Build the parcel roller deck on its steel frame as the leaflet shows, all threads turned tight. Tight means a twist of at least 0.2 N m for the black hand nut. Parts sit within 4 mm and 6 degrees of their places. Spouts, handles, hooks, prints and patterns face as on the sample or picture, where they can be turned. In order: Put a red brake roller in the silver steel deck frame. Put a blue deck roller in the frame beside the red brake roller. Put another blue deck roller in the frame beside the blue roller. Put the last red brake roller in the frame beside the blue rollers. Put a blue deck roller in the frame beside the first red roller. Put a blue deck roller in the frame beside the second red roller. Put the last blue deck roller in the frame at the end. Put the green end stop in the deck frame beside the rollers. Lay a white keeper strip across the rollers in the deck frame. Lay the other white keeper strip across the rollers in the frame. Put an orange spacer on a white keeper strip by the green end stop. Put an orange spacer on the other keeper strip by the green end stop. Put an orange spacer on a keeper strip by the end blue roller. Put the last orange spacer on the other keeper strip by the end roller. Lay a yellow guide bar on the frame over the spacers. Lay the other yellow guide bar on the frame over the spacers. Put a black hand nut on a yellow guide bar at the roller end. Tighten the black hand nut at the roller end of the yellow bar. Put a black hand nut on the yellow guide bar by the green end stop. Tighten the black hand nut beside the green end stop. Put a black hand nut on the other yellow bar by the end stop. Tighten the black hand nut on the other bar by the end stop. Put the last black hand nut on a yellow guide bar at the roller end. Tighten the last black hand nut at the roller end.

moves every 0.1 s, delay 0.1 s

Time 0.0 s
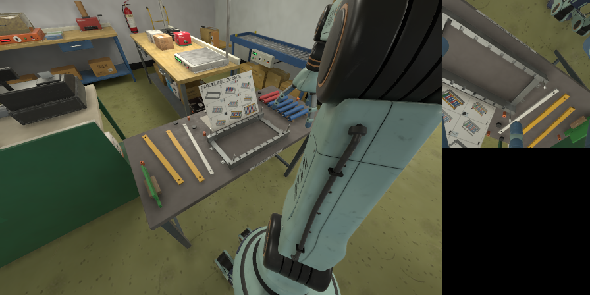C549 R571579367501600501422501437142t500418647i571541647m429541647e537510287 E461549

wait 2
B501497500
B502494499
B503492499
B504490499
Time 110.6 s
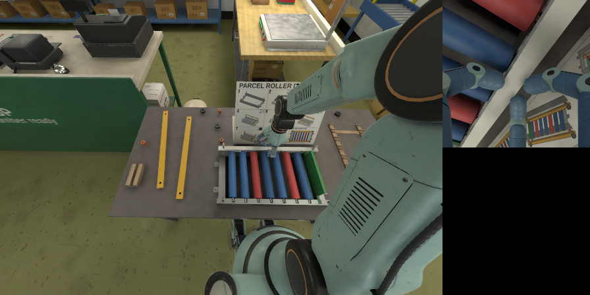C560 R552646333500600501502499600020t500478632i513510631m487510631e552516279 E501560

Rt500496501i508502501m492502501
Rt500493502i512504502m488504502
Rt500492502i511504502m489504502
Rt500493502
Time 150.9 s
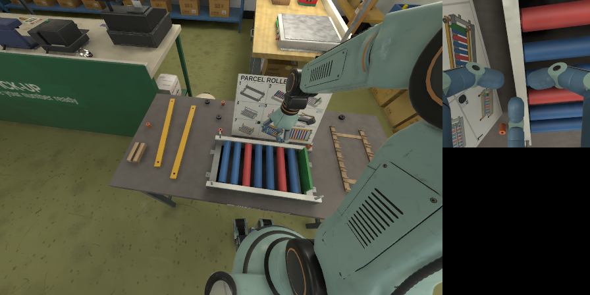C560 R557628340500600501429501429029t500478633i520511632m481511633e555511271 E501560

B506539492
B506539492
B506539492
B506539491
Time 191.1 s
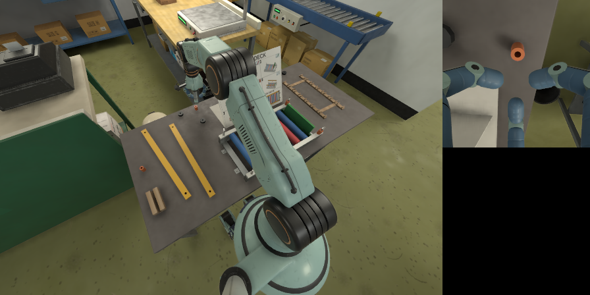C560 R465644409500600501489499599030t500477633i520511632m480511633e504557335 E469560

R492527496
R494526496
R497522498
R499517499
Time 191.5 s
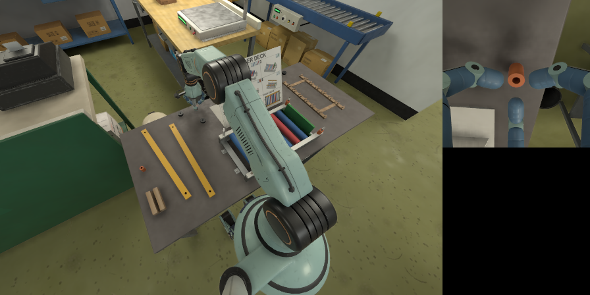C560 R463654408500600501489499599030t500477633i520511632m480511633e502562336 E469560

R500512500
R500507500
hold
hold
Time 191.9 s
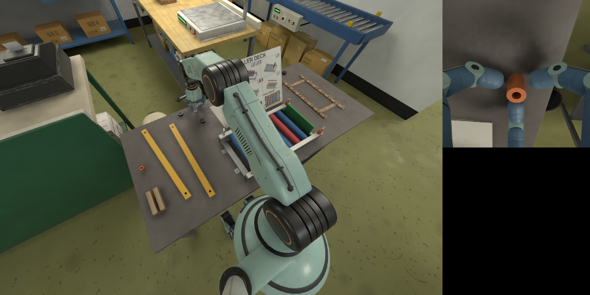C560 R463657408500600501489499599030t500477633i520511632m480511633e502564336 E469560

Rt500506500i496498500m505498500
hold
Ri496498500m505498500
Rt500504500i496498500m505497500
Rt500503500i496498500m505497500
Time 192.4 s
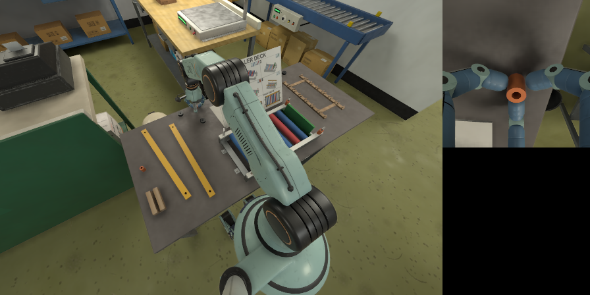C560 R463657408500600501489499599020t500483633i516509633m485509633e502564336 E469560

Rt500504500i496498500
Rt500500499i499499499m501499499
Rt500501498i497498497m503498497
Rt500503496i494496495m506496494
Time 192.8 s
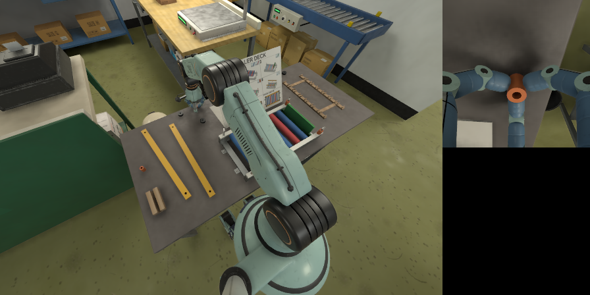C560 R463657408500600501489499599016t500484633i514508633m487508633e502564336 E469560

Rt500505497i493496496m507496495
hold
Ri494497497
hold
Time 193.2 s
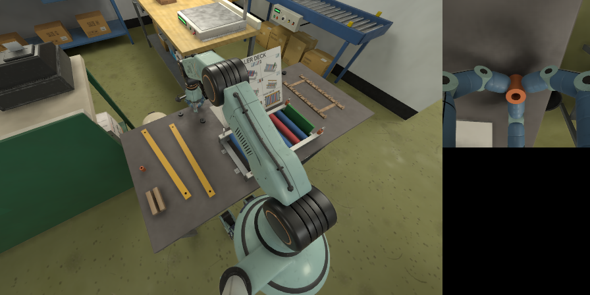C560 R463657408500600501489499599014t500485632i513507632m488507632e502564336 E469560

hold
R500490499
R501480495
R507477479
R512479463
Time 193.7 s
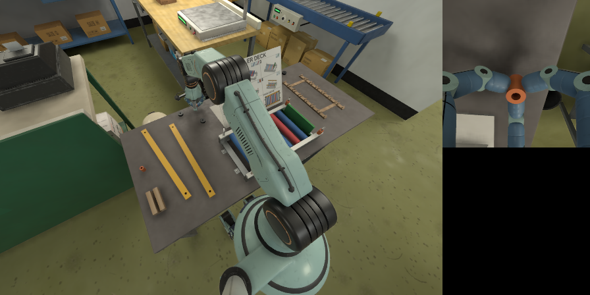C560 R464651404500600501489499599014t500485632i513507632m488507632e503555333 E469560

R515485453
R518490449
R520491449499501499500
R522490450
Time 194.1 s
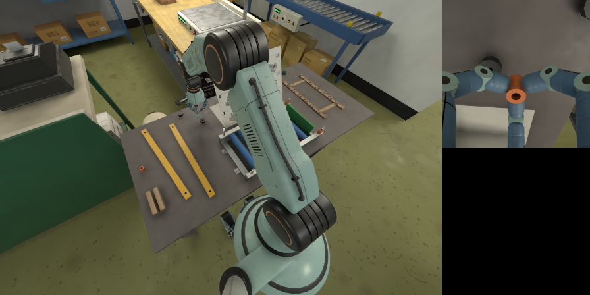C560 R472645382500600502489498599014t500485632i513507632m488507632e508534320 E469560

R526487454499502500500
R531482458499502500500
R535478463499502500500
R537475468499503499500
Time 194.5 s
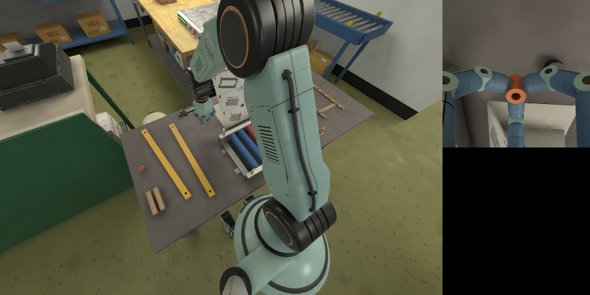C560 R483639365499600502491498600014t500485632i513507632m488507632e518519305 E469560

R538473474499503499500
R536473479499503499500
R529478484
R520486490499501500500
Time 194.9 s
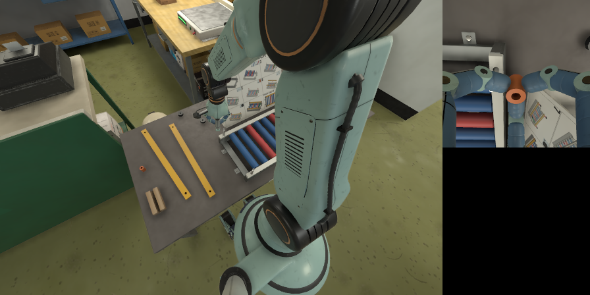C560 R498628354499600502496498600014t500485632i513507632m488507632e527510292 E469560

R510493496
hold
hold
hold
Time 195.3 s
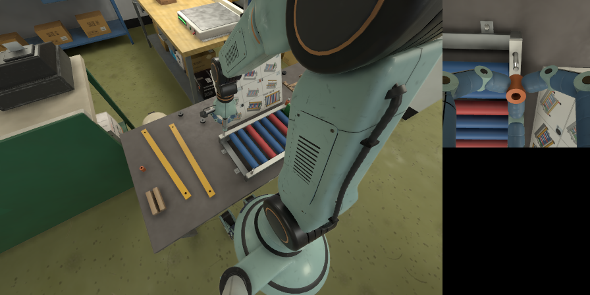C560 R502626352499600501496499600014t500485632i513507632m488507632e529509290 E469560

R500506500500500499500
R500512500
R500515500
R500513500
